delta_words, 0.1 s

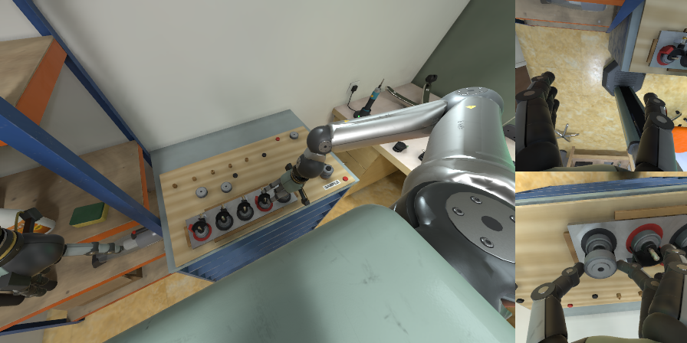R 113 612 351, -16 96 22, -90 -4 -44, 45, tips 0 -33 145, 23 88 139, 0 30 146, -23 89 139. L -409 445 56, 0 100 0, 90 0 43, 126, tips 0 76 145, 23 -74 147, 0 -74 147, -23 -74 147. Base. Camera 1550, 0 81 58, 100 0 0

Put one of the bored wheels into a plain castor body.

R right 1 down 5 close 14t500504499i500500500m500495499r500501500
